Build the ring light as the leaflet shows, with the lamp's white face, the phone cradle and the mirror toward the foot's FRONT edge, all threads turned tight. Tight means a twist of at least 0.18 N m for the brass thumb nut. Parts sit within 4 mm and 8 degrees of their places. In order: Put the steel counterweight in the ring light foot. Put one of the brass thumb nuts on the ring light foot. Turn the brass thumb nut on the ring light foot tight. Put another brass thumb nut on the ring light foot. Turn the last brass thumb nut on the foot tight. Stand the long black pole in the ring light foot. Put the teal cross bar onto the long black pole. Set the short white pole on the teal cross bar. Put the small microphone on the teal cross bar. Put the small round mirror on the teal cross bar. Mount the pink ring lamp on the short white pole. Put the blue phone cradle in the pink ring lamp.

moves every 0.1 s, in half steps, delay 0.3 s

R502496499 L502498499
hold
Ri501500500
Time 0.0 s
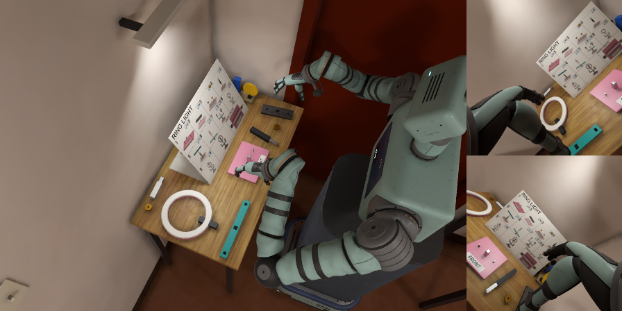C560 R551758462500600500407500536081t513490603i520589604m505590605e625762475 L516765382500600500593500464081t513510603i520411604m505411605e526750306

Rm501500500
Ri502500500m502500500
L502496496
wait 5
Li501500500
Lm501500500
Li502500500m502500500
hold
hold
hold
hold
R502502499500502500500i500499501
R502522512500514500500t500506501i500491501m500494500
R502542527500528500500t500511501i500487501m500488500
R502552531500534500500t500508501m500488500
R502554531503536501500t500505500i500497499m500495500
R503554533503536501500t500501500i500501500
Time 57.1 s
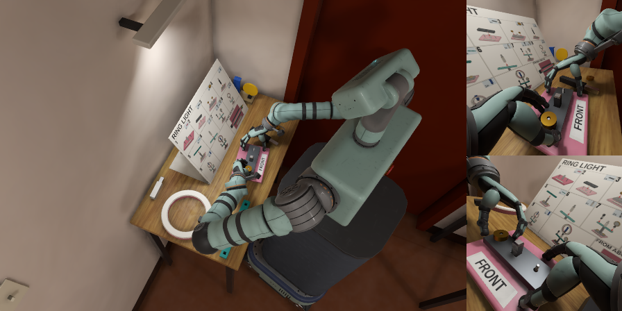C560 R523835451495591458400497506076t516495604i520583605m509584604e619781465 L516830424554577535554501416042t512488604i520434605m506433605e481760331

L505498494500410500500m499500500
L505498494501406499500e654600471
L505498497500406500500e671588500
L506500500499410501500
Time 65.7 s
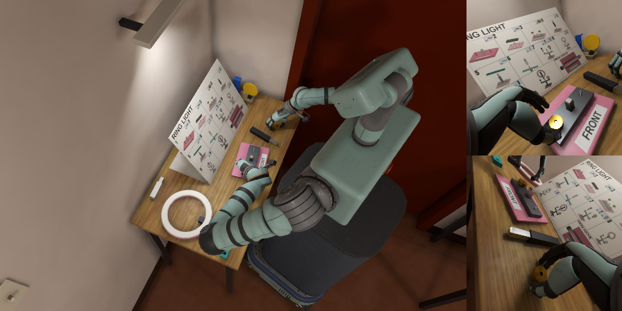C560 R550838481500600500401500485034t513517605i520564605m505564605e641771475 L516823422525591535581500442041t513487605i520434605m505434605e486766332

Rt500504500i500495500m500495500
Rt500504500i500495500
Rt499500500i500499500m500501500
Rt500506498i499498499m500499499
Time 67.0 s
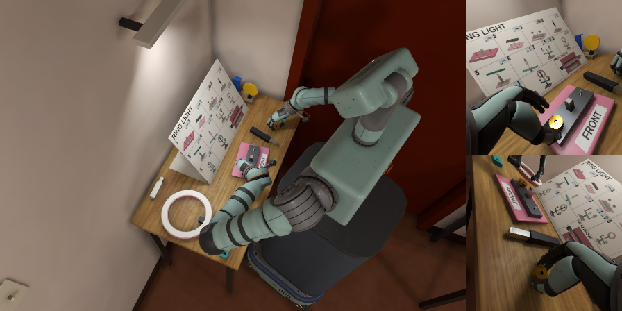C560 R550838481500600500401500485021t513523604i520556605m505557605e641771475 L516823422525591535581500442041t513487605i520434605m505434605e486766332

R460444449500492500500e476510500 Lt500514500i500488500m500486500
R451450438500488500500 Li500492500
R447458434500486500500 Li500496500
R445468430501482501500
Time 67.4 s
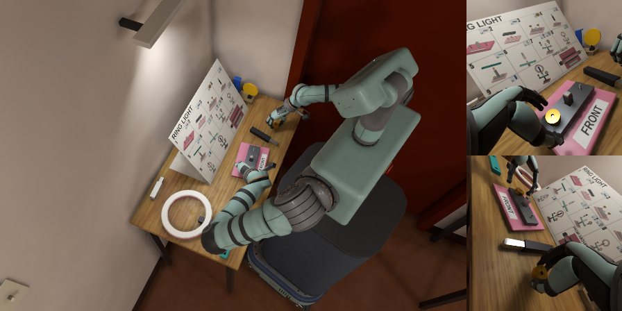C560 R547830478500600500401500483020t513523604i520556605m505556605e640770476 L516829422524591535582500442059t513496605i520425605m505425606e487768332

R445478430500478503500
R446490431499474501500
R451502435500474500500
R463518451500480500500
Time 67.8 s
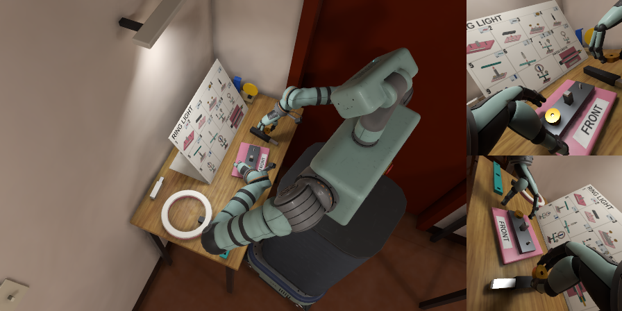C560 R536821464500600501404500473020t513523604i520556605m505556605e630773476 L516829422524591535582500442077t513505605i520416605m505416606e487768332

R478528470499486501500
R492518485
R500504494
hold
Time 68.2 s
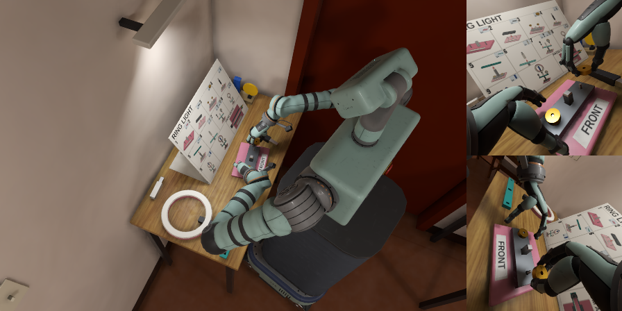C560 R525823450500600501410500456020t513523604i520556605m505556605e617776474 L516829422524591535582500442077t513505605i520416605m505416606e488768332

L501498499
Rt500515496
hold
hold
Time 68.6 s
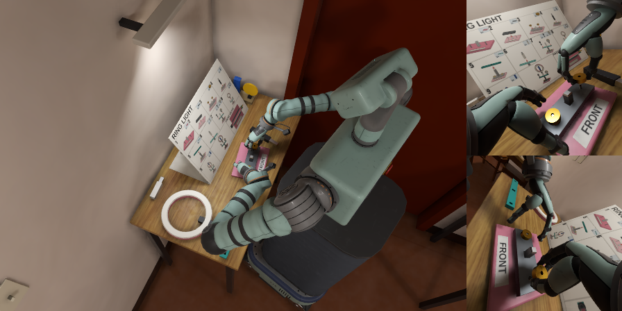C560 R524825448499600500411499453020t513523604i520556605m505556605e615776473 L516829422524591535582500442077t513505605i520416605m505416606e488768332

hold
hold
R501500501501500501500 L501504499
L501512499
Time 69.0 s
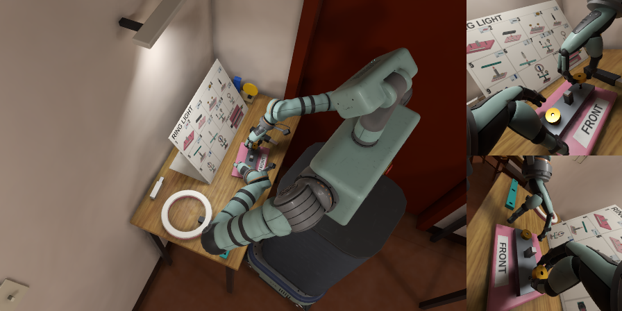C560 R524825448499600500411499454020t512523604i520556605m505556605e615776473 L516829422524591535582500442077t513505605i520416605m505416606e488768332

R501500499501500501500 L503516500
R501502499 L501516499
R501506499 L501514499
R501508499e498506490 L500514500
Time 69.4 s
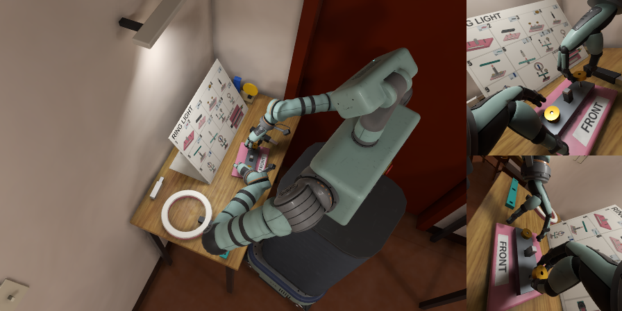C560 R524826449499600501411499454020t512523604i520556605m505556605e616777473 L516831422524591535582500442077t513505605i520416605m505416606e488768332

R501508499 L500514500
R500510500 L503518500
R501510501 L503518500
R501506501501502499500
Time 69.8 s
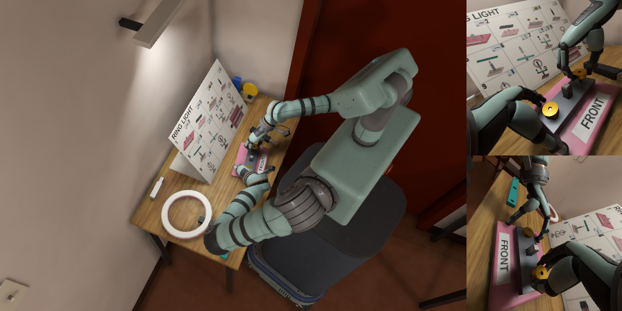C560 R524828448498600501412499453020t512523604i520556605m505556605e616777472 L516834422524591535582501442076t513505605i520416605m506417605e489770332

R500502500500516500500
R500500500500530500500 Lt499499500
R500498500500536500500t504514496m501492497 Lm496500503
R500498500500538500500
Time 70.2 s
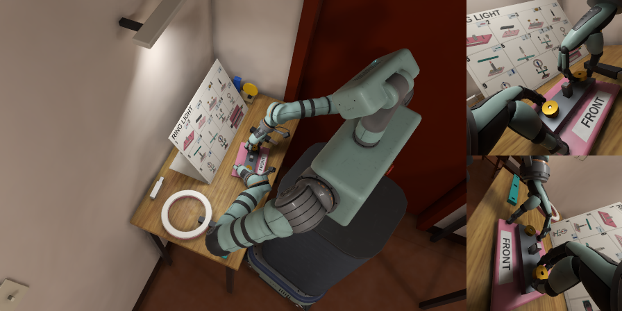C560 R524830449499600502410499456020t511523604i520556605m504557605e616778471 L516835422522591536582503443077t513506605i520416605m508416604e490770332

R500498500500538500500 Lt499498500m495501503
R500498500500538500500
R500498500500538500500 Lm495501503
R500498500500536500500 Lm495501503
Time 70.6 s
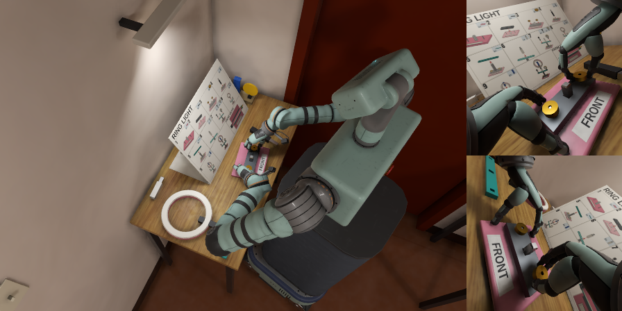C560 R524830448499600502402499481020t511523604i520556605m506557605e619782463 L516835422522591536582503443077t513506604i520416605m507416604e490770332

R500498500500524500500 Lt499498500m494501503
hold
hold
Rt504511497i498494498m500494497
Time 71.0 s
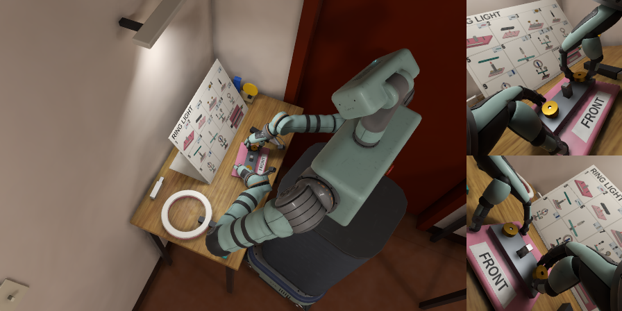C560 R524830448499600502400499507020t511523604i520556605m506557605e620787453 L516835422522590537582504443077t513505604i520416605m507416605e490770332

Rt501504499i499498499m500498499
Rt500499500i500501500m500501500 Lm494501503
Rt500498500m500501500 Lt500499501
Rt500498500i500501500m500502500
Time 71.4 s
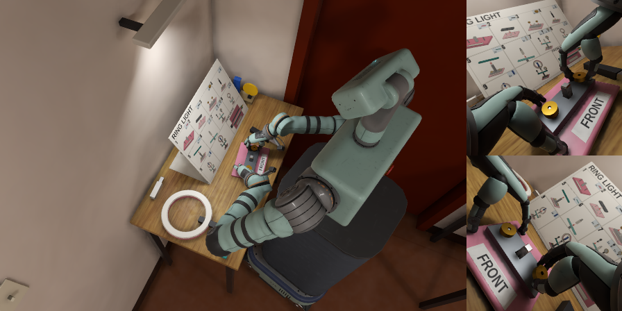C560 R524830448499600502400499509021t512523604i520556605m506557605e620788451 L516834422521590537582504443076t512504604i520416605m506416605e490771332

Rt500497500i500502500m500502500 Lt500501500m494501502
Rt500494500i500506500m500505500
Rt501491500i500510500m500509500
Ri500507500m500507500
Rm500503500
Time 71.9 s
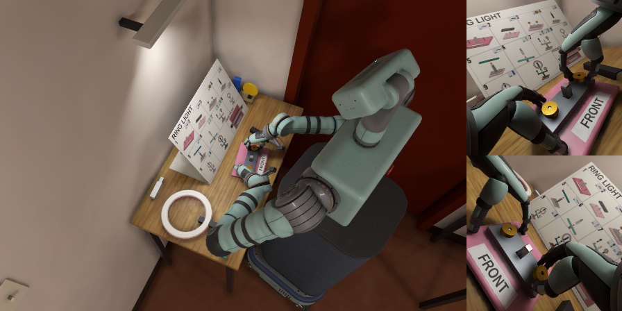C560 R524830448499600502400499509026t511521604i520558605m506561605e620788451 L516834422521590537582504443075t512504605i520416605m506416606e491771332

Lm494502501
hold
hold
Lt501500500
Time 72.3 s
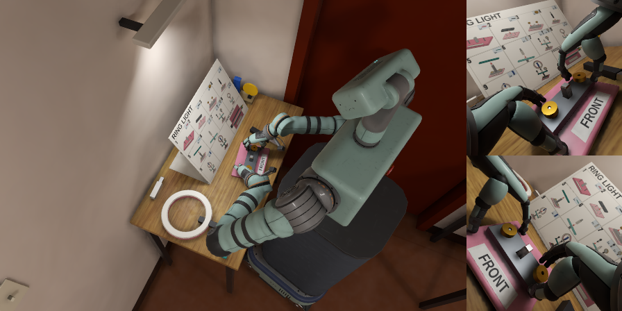C560 R524830448499600502400499509042t512513604i520567605m506568605e620788451 L516834422521590537582504443077t512505604i520416605m506416606e491771332

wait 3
R489498503499500499500
R479498503497500497500
R474498490
R470498479 Lm494503502
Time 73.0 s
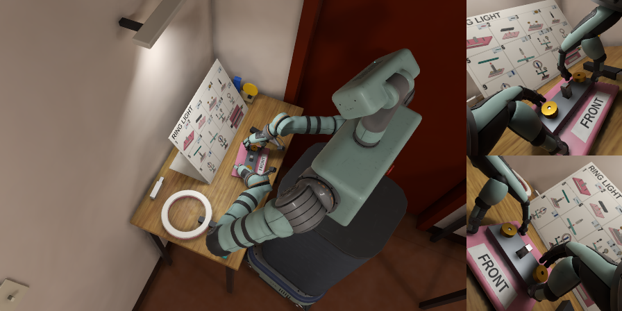C560 R524830448499600502400499509042t512512604i520567605m506567605e620788451 L516834422521590537582504442077t513505604i520416605m505416605e490771332

R467498486
R462498504
R465498525t499505500
R477498541499500501500t497507500 Lm494503503
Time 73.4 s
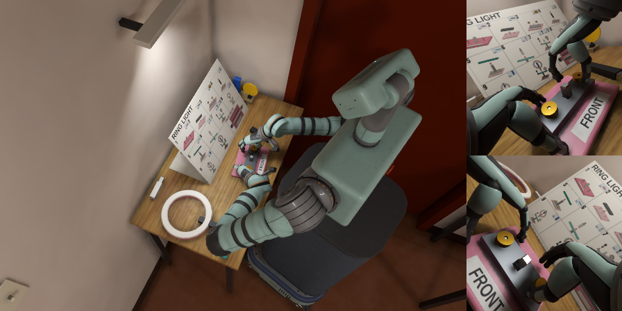C560 R519830446500600501400500509046t512509604i520567605m506567605e615788450 L516834422521590537582504442077t513505604i520416605m505416605e490771332

R514500550
R548502545t491502500
R550504507t489493501 Lm494503502
R532504464t492487502
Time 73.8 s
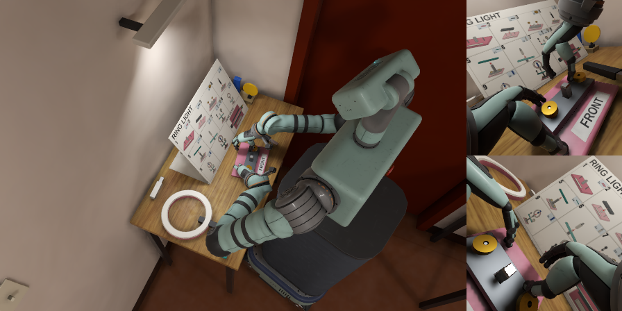C560 R512829449500600500400500509042t522513604i520567605m506567605e609786452 L516834422522590537581504442077t513505604i520416605m506416605e490771332

R504502453t497487501
R482500460t504491501 Lm495502502
R468500479t507497501 L500518497494500492500
R460498500t508503501
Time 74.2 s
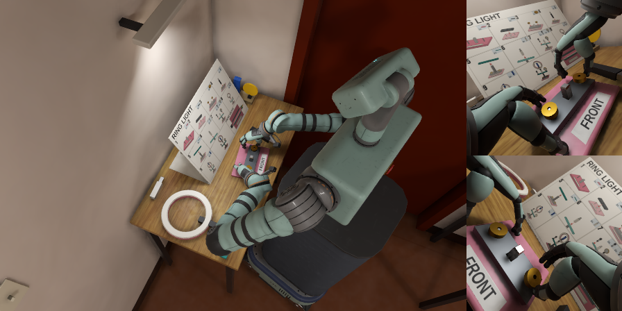C560 R520830451500600500400500509037t505517604i520567605m506567605e616787452 L516834422521591537582504442076t513505604i520416605m505417605e490770332

R464498522t506508501 Lm495503502
R477500541t502513500
R511500550t495515500 Lm495504502
R544500547t491515500
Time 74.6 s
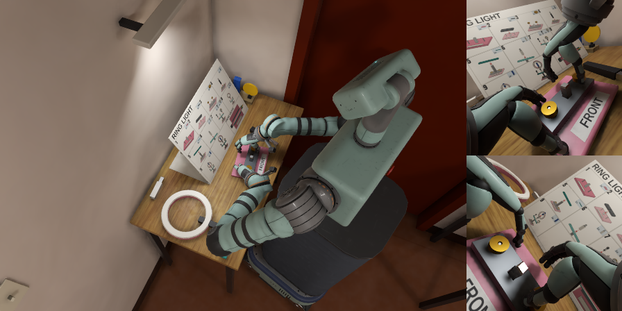C560 R515830446500600500400500509055t515499604i520567605m506567605e611788450 L516834422521591537582504442077t513505604i520416605m505415605e491771332

R545500516t485512500
R527502481t479508500
R501504466t483509499 Lm493505501
R481502470t485507498
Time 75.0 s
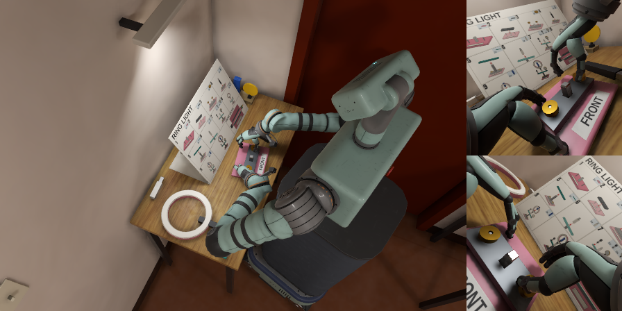C560 R518829452500600500401500510045t533510603i520567605m506567605e613787453 L516834421522590537581504442077t513505604i520416605m507415605e490771332

R466500484t489507498 Lm495505502
R459498501t491508499 Lm495505502
R465498528
R479500545t492508499 Lm495506502
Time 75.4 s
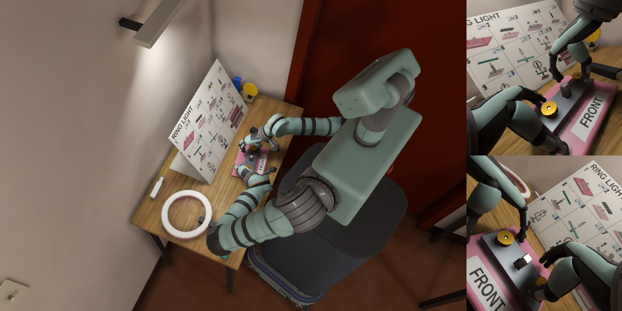C560 R518830446500600500400500509043t511511604i520567605m506567605e615788449 L516834422521591537582504442077t513505604i520416605m505415605e490771332

R514500553t491502499
R546500541t499496501 Lm494506502
R545500500t506493501
R526498459t507493501
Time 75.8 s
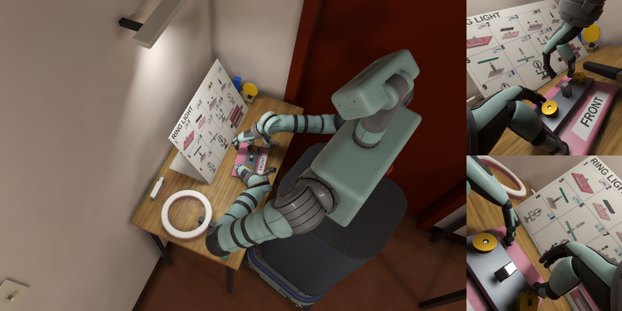C560 R513830451500600500400500509034t506520603i520567605m506567605e609787452 L516834422522590537581504442077t513505604i520416605m506416605e490771332

R501498453t506495501 Lm495505503
R478498464t506498501 Lm495505503
R465500482t505501501
R462500501t504503500
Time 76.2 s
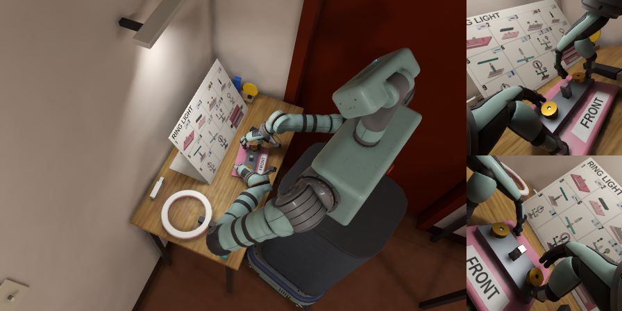C560 R521830450500600500400500509041t507514604i520567605m506567605e617787452 L516834422521591536582504442077t513505604i520416605m505416604e490771332

R467500525t501504500
R480498541
R513498549t494504500
R547500544t490501500
